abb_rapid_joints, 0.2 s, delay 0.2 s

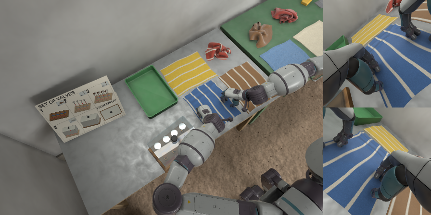R joints 133 49 -107 127 51 -68 79, 670 -92 21, -1 0 -100, 99 17 -1, 31, tips 21 32 154, 30 84 154, 6 83 154. L joints 134 51 -108 126 52 -61 71, 680 100 21, 0 -1 -100, -96 28 0, 30, tips 21 -32 153, 30 -82 155, 6 -82 154. Torso joints 292. Base. Camera 386 539 1268, 37 -20 -91, -58 -81 -6
T_ROB_R: MoveAbsJ [133.2,48.7,-106.5,127.2,50.7,-67.8,79.4], vmax, fine, tool0;
T_ROB_R: g_MoveTo 30.8;
T_ROB_R: Set_thumb [21.5,31.9,153.6];
T_ROB_R: Set_index [30.0,83.7,154.4];
T_ROB_R: Set_middle [5.7,82.6,154.3];
T_ROB_L: MoveAbsJ [134.0,50.7,-107.6,125.6,52.3,-61.0,71.1], vmax, fine, tool0;
T_ROB_L: g_MoveTo 30.1;
T_ROB_L: Set_thumb [20.9,-31.7,153.1];
T_ROB_L: Set_index [29.8,-81.8,154.9];
T_ROB_L: Set_middle [5.9,-82.5,154.5];
Set_torso [291.5];
Set_base [0.0,0.0,0.0];

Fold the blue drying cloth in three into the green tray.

T_ROB_R: MoveAbsJ [132.9,48.5,-106.7,126.9,50.5,-67.6,79.5], vmax, fine, tool0;
T_ROB_R: g_MoveTo 17.5;
T_ROB_R: Set_thumb [21.2,40.2,152.9];
T_ROB_R: Set_index [30.0,77.5,154.4];
T_ROB_R: Set_middle [5.7,74.9,154.3];
T_ROB_L: MoveAbsJ [133.7,50.7,-107.8,125.5,51.7,-60.8,71.3], vmax, fine, tool0;
T_ROB_L: g_MoveTo 17.4;
T_ROB_L: Set_thumb [21.8,-37.2,153.1];
T_ROB_L: Set_index [29.7,-71.5,155.0];
T_ROB_L: Set_middle [5.9,-74.7,154.5];
Set_base [-0.1,0.1,0.0];
